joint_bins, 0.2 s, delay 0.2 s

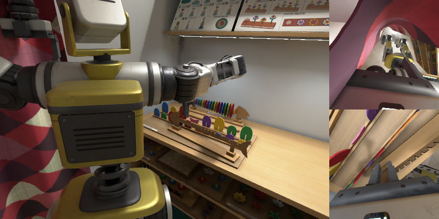R joints 103 64 -122 95 -87 75 113, 429 -383 112, -7 -7 -100, -99 -10 7, 20. L joints 17 133 36 130 157 -94 52, 186 212 433, 0 0 -100, 0 -100 0, 110. Torso joints 441. Base. Camera -441 -54 520, 90 -21 -38, -21 -98 3

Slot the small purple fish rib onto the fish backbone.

119 102 124 94 140 132 188 46 128 128 128 128 128 128 128 255 128 128 128 128
